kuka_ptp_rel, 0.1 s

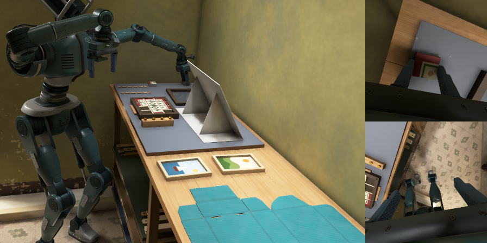R joints 117 35 -86 102 -64 103 -109, 398 -124 1175, 0 0 -100, 0 -100 0, 110. L joints 55 99 -87 52 -67 54 7, 222 816 903, 14 22 -97, 84 -54 0, 47. Torso joints 411. Base. Camera 1409 -1195 1590, -47 80 -38, 84 53 8

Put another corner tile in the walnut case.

R: PTP_REL {A1 0.04, A2 -0.01, A3 0.03, A4 -0.04, A5 0.04, A6 0.05, A7 -0.02}
L: PTP_REL {A1 1.88, A2 1.36, A3 0.43, A4 2.28, A5 -2.26, A6 1.30, A7 0.87}
L: GRIP(37.5)
